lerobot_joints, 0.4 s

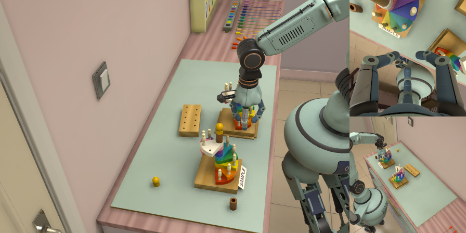R joints 103 11 115 12 57 106, -92 -400 198, 0 0 -100, -81 58 0, 41, tips 0 -29 146, 25 14 146, -25 14 146. Torso joints 205. Base. Camera 732 -903 978, -75 23 -62, 35 94 -7
{"j1.pos": 102.6, "j2.pos": 10.9, "j3.pos": 115.2, "j4.pos": 11.9, "j5.pos": 56.7, "j6.pos": 106.1, "grip.pos": 29, "thumb_x.pos": 0.0, "thumb_y.pos": -28.7, "thumb_z.pos": 146.1, "index_x.pos": 24.7, "index_y.pos": 13.9, "index_z.pos": 146.2, "middle_x.pos": -24.8, "middle_y.pos": 14.0, "middle_z.pos": 146.2, "t1.pos": 205.3, "forward.pos": 0.0, "left.pos": 0.0, "turn_left.pos": 0.0}

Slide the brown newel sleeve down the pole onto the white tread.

{"j1.pos": 103.2, "j2.pos": 10.7, "j3.pos": 115.5, "j4.pos": 12.1, "j5.pos": 56.7, "j6.pos": 105.4, "grip.pos": 29, "thumb_x.pos": 0.0, "thumb_y.pos": -28.8, "thumb_z.pos": 146.1, "index_x.pos": 24.9, "index_y.pos": 13.9, "index_z.pos": 146.1, "middle_x.pos": -24.9, "middle_y.pos": 14.0, "middle_z.pos": 146.2, "t1.pos": 205.3, "forward.pos": 56.4, "left.pos": -38.6, "turn_left.pos": -0.1}
